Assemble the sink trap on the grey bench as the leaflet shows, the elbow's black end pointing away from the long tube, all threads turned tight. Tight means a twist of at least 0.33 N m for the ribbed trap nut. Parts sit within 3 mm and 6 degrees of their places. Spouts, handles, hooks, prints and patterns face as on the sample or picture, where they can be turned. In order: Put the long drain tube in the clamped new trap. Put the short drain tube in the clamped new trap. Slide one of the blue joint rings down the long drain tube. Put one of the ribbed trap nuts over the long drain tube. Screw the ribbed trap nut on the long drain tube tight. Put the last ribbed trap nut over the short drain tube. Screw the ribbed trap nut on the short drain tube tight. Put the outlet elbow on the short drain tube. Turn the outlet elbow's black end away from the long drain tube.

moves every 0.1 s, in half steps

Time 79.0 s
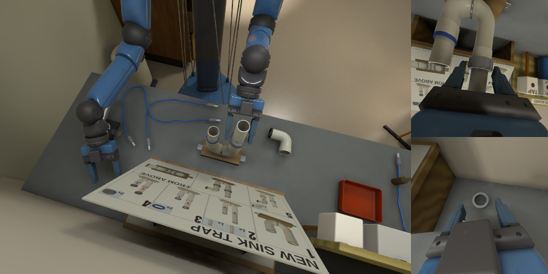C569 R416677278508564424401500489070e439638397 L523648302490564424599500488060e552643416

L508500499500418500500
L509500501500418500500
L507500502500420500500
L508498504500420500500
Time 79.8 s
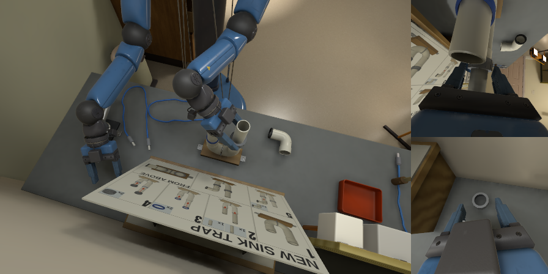C569 R416678278508564424401500489070e439638397 L526648303568564465546500589060e528623391

L504500505501444502500
L502500506500460500500
L501500504500478500500
L501500502501496502500
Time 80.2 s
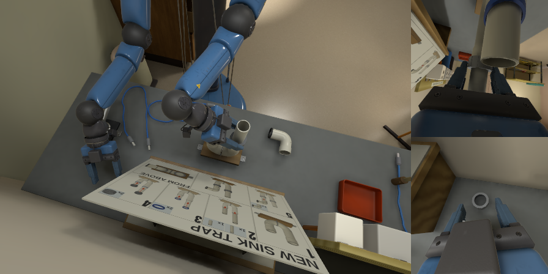C569 R416678277508564424401500489070e439638397 L526648304576564488515500599050e522609379

L500502500501512502500
L500502500500528500500
L499502498502548499492
L499502496502564499500
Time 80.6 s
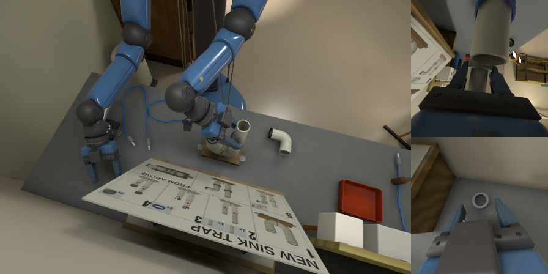C569 R416678278508564424401500489070e439638397 L526648303573564477529500596049e526619387

L499502496500574500500
L497502497500580500500
L497502497502580499500
L495502497502580499500
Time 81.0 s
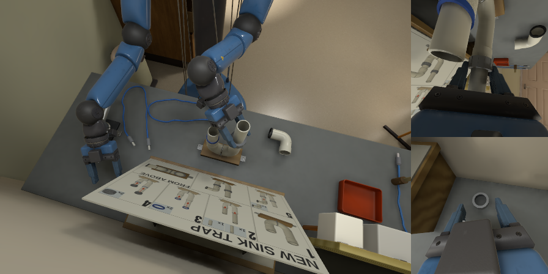C569 R416677278508564424401500489070e439638397 L525648302549564442576501565049e537636404

L495502497500580500500
L496502499499580498500
L494502500499580498500
L494502502499582498500
